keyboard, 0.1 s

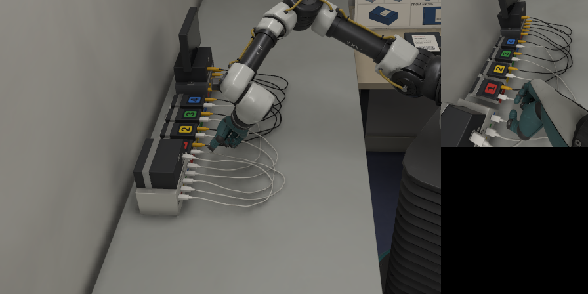R -100 888 1132, -65 73 -21, 12 37 92, 5, tips 17 32 107, 18 62 108, 7 43 74, -10 40 66, -21 39 59. Base. Camera 1815, -5 62 79, 100 8 0

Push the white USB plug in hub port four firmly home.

> s1
